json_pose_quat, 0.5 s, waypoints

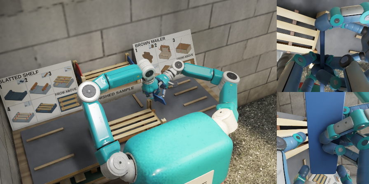R 399 -73 244, -28 92 -29, 75 39 53, 74, tips 0 -44 123, 44 0 123, 0 44 123, -44 0 123. L 373 -73 256, 14 -26 -96, 86 -45 24, 6, tips 0 9 122, 11 0 122, 0 -11 122, -9 0 123. Base. Camera -638 501 1293, 68 -33 -66, -45 -89 -2
{"right": {"position": [0.399, -0.073, 0.244], "rotation": [0.354, -0.271, -0.756, -0.480], "gripper": 0.074, "thumb": [0.000, -0.044, 0.123], "index": [0.044, 0.000, 0.123], "middle": [0.000, 0.044, 0.123], "ring": [-0.044, 0.000, 0.123]}, "left": {"position": [0.373, -0.073, 0.256], "rotation": [0.147, 0.850, 0.506, -0.007], "gripper": 0.006, "thumb": [0.000, 0.009, 0.122], "index": [0.011, 0.000, 0.122], "middle": [0.000, -0.011, 0.122], "ring": [-0.009, 0.000, 0.123]}, "base": [0.000, 0.000, 0.000]}

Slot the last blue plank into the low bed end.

{"right": {"position": [0.408, -0.102, 0.253], "rotation": [0.355, -0.274, -0.755, -0.479], "thumb": [0.000, -0.043, 0.123]}, "left": {"gripper": 0.000, "thumb": [0.000, -0.005, 0.114], "index": [-0.010, 0.000, 0.109], "middle": [0.000, 0.009, 0.109], "ring": [0.013, 0.000, 0.108]}}
